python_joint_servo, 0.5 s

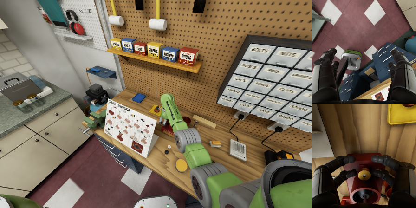R joints -6 28 37 27 36 -112 81, 632 -137 70, 0 0 -100, 79 -62 0, 32, tips 19 -24 131, 18 24 131, -18 25 131, -18 -25 131. L joints 78 7 88 18 118 150 -131, 180 668 256, 0 0 -100, 99 15 0, 126, tips 18 74 147, 18 -74 147, -18 -74 147, -18 74 147. Torso joints 829. Base. Head -6 44. Camera 115 -5 799, 71 -7 -70, -10 -99 0
right.servo_j([-0.107, 0.487, 0.651, 0.466, 0.636, -1.952, 1.408])
right.gripper.move(0.032)
right.move_thumb(0.019, -0.024, 0.131)
right.move_index(0.018, 0.024, 0.131)
right.move_middle(-0.018, 0.025, 0.131)
right.move_ring(-0.018, -0.025, 0.131)
left.servo_j([1.366, 0.126, 1.543, 0.313, 2.064, 2.618, -2.290])
left.gripper.move(0.126)
left.move_thumb(0.018, 0.074, 0.147)
left.move_index(0.018, -0.074, 0.147)
left.move_middle(-0.018, -0.074, 0.147)
left.move_ring(-0.018, 0.074, 0.147)
torso.move(0.829)
base.move(0.000, 0.000, 0.000)
head.move(-0.100, 0.776)

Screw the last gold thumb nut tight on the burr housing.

right.servo_j([-0.125, 0.569, 0.584, 0.426, 0.616, -1.915, 1.407])
right.gripper.move(0.033)
right.move_thumb(0.019, -0.025, 0.131)
right.move_index(0.018, 0.025, 0.131)
left.servo_j([1.366, 0.127, 1.542, 0.313, 2.065, 2.618, -2.289])
